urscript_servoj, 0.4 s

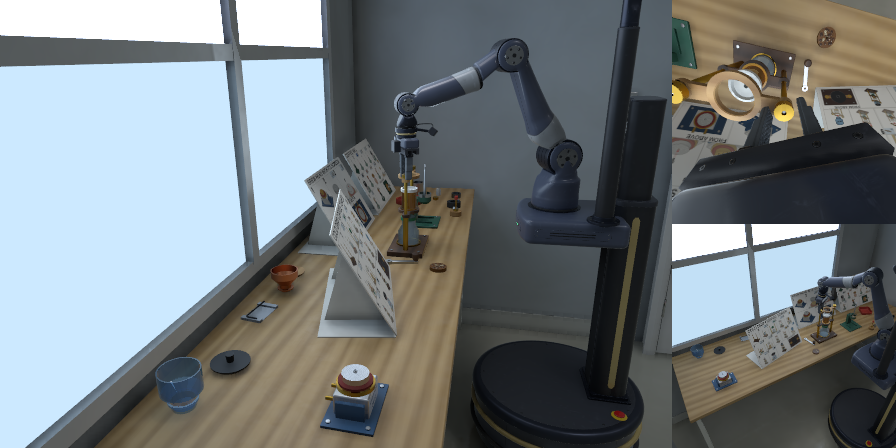R joints -18 35 72 0 72 -10, 533 156 1059, 0 0 -100, -47 88 0, 37. Torso joints 545. Base. Camera 298 1743 1420, 27 -91 -31, -96 -28 -4
servoj([-0.3151, 0.6167, 1.2628, 0.0039, 1.2606, -0.1732])
rq_move(168)
set_torso([0.545])
set_base([0.000, 0.000, 0.0000])

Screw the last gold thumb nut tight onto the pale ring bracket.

servoj([-0.3152, 0.6176, 1.2606, 0.0033, 1.2625, -0.1669])
rq_move(254)
